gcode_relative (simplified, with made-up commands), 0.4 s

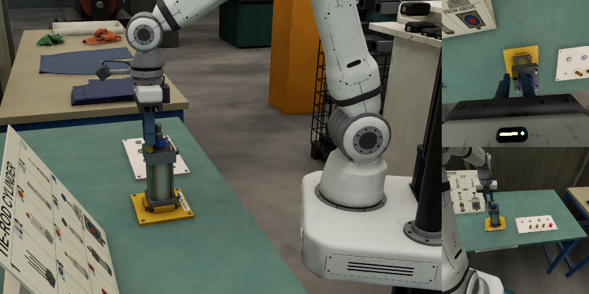R 511 106 190, 1 1 -100, 40 -92 -1, 22. Base. Camera 229 1040 573, 12 -91 -39, -99 -14 1

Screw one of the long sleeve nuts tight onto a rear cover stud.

G91 G1 X0.1 Y0.1 Z4.8 A0.0 B0.0 C9.5 S19.2
